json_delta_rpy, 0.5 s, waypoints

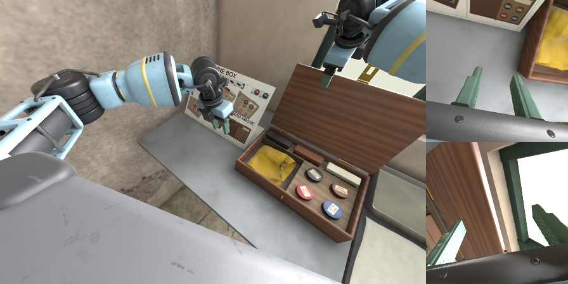R 739 -158 335, 53 -22 -82, 76 -30 57, 96. L 549 137 158, 12 -21 -97, -38 -91 15, 40. Base. Head 20 50. Camera 159 26 562, 60 22 -77, 34 -94 0

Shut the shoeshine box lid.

{"right": {"position": {"x": -1.4, "y": 1.3, "z": -46.4}, "rotation": {"roll": 0.1, "pitch": -0.1, "yaw": -0.1}, "grip": 0.60}, "left": {"position": {"x": 0.0, "y": 0.0, "z": -0.1}, "rotation": {"roll": 0.1, "pitch": 0.3, "yaw": 0.0}}}
